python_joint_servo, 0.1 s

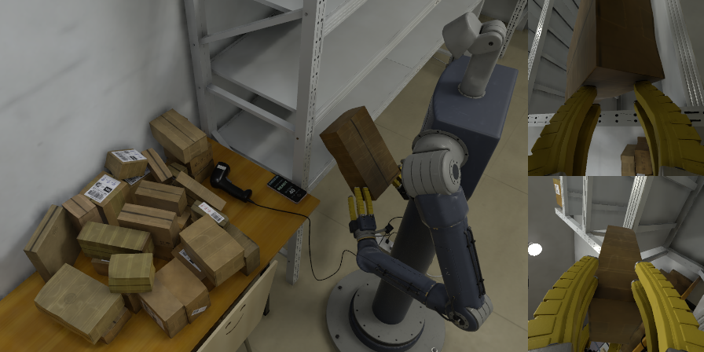R joints -12 31 -74 87 -86 -140 74, 172 -183 80, 67 1 74, 72 -23 -65, 47. L joints -35 12 -16 113 136 -54 -26, 245 14 85, 51 -83 21, 23 -11 -97, 47. Camera 44 1141 1445, 30 -58 -76, -89 -45 0
right.servo_j([-0.210, 0.542, -1.293, 1.511, -1.509, -2.445, 1.283])
right.gripper.move(0.047)
left.servo_j([-0.610, 0.202, -0.272, 1.971, 2.382, -0.950, -0.450])
left.gripper.move(0.047)

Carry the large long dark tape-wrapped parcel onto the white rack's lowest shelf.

right.servo_j([-0.244, 0.586, -1.293, 1.547, -1.462, -2.391, 1.184])
right.gripper.move(0.046)
left.servo_j([-0.532, 0.167, -0.374, 1.855, 2.370, -0.938, -0.371])
left.gripper.move(0.046)
